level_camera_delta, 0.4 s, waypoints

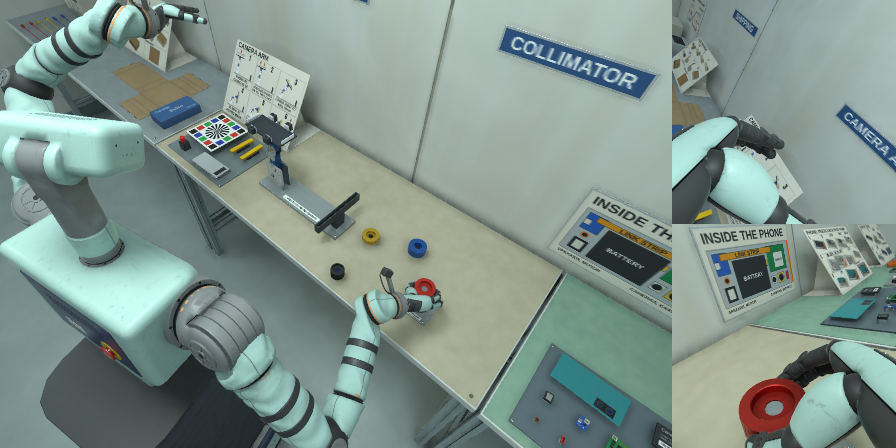R 237 869 483, 34 56 76, 91 1 -41, 49, tips 14 9 104, 18 70 105, 3 71 105. L -319 361 915, 88 27 39, 44 -16 -88, 81, tips 13 10 103, 18 -89 104, 3 -89 105. Base. Camera 955, 0 78 63, 100 0 0

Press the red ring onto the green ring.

R501507502500491500485t502528495i500482498m500490498 L500501501500500500500 B500500500
